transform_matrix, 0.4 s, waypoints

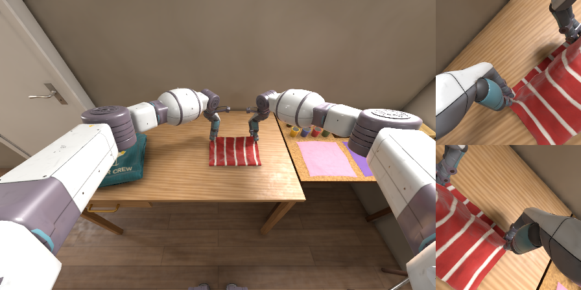R 769 -222 857, -49 -10 -87, 85 16 -50, 0, tips 22 54 153, 32 67 156, 6 61 155. L 770 26 861, -49 9 -87, -86 15 50, 0, tips 18 -53 153, 30 -65 156, 5 -64 154. Base. Head 0 49. Camera 106 0 1545, 66 0 -75, 0 -100 0
right matrix: -0.184 0.851 -0.491 0.769 0.983 0.157 -0.096 -0.222 -0.005 -0.501 -0.866 0.857; gripper: 0.000; thumb: 0.022 0.054 0.153; index: 0.032 0.067 0.156; middle: 0.006 0.061 0.155
left matrix: -0.176 -0.855 -0.487 0.770 -0.984 0.152 0.090 0.026 -0.003 0.495 -0.869 0.861; gripper: 0.000; thumb: 0.018 -0.053 0.153; index: 0.030 -0.065 0.156; middle: 0.005 -0.064 0.154
base: 0.000 0.000 0.000
head: 0.001 0.848

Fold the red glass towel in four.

right matrix: -0.192 0.834 -0.517 0.777 0.981 0.160 -0.106 -0.221 -0.006 -0.527 -0.850 0.840; thumb: 0.025 0.085 0.139; index: 0.028 0.042 0.145; middle: 0.007 0.050 0.149
left matrix: -0.176 -0.843 -0.509 0.779 -0.984 0.152 0.089 0.027 0.002 0.517 -0.856 0.845; thumb: 0.025 -0.083 0.140; index: 0.028 -0.041 0.144; middle: 0.007 -0.055 0.150
